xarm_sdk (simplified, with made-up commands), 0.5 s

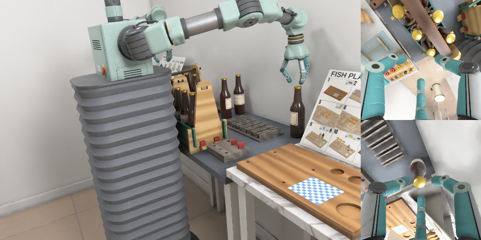R 657 -327 255, 8 0 -100, 56 -82 5, 47, tips 0 -32 146, 28 16 147, -27 16 147. L 347 319 348, 0 -3 -100, 0 -100 3, 63, tips 0 39 147, 34 -20 147, -34 -20 147. Base. Camera -294 -1220 538, 39 87 -31, 89 -44 -11
right.set_servo_cartesian([656.8, -326.7, 254.8, 177.3, -4.0, 34.6])
right.set_gripper_position(284)
right.move_thumb(0.0, -31.6, 146.5)
right.move_index(27.8, 15.8, 146.8)
right.move_middle(-27.2, 16.3, 147.0)
left.set_servo_cartesian([346.9, 318.9, 348.3, 178.5, 0.0, 0.1])
left.set_gripper_position(374)
left.move_thumb(0.0, 38.9, 146.6)
left.move_index(34.2, -19.8, 146.6)
left.move_middle(-34.2, -19.6, 146.9)
base.move(0.0, 0.0, 0.0)

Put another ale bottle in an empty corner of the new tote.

right.set_servo_cartesian([655.8, -326.9, 227.1, 177.3, -4.0, 34.6])
right.set_gripper_position(285)
right.move_thumb(0.0, -32.1, 147.2)
right.move_index(27.5, 16.5, 146.7)
right.move_middle(-27.2, 16.4, 147.0)
left.set_servo_cartesian([346.7, 319.0, 348.4, 178.4, 0.0, 0.1])
left.set_gripper_position(373)
left.move_thumb(0.0, 39.7, 146.3)
left.move_index(34.6, -20.4, 146.6)
left.move_middle(-34.7, -19.7, 146.9)
base.move(0.0, -0.1, 0.0)
